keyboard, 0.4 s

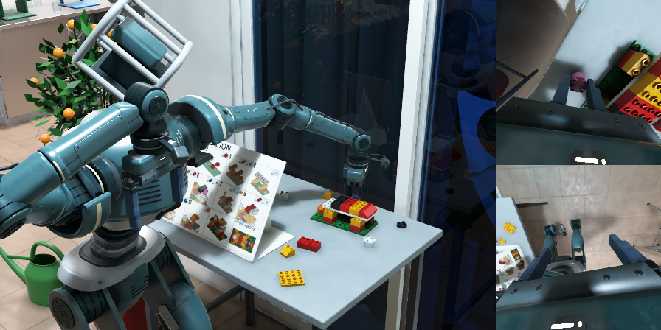R -184 551 1046, 0 100 0, -54 0 -84, 110. L 329 952 1840, 0 100 0, -35 0 -94, 30. Base. Camera 988, -1 41 91, 100 3 0

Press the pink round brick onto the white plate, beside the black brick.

L> a34 r61 s21 e9 x30
